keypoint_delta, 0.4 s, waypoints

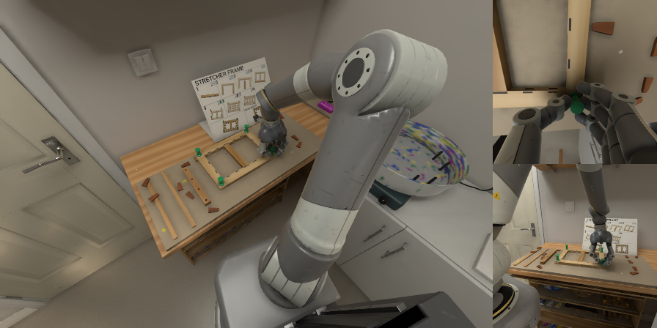R 114 630 585, 12 99 8, 80 -14 59, 12, tips 0 -17 175, 30 12 176, 0 18 179, -30 11 176. Camera 691, 0 78 63, 100 0 0

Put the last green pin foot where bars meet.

R500501500485502490514497511t500490500i500513501m500509499r500513501
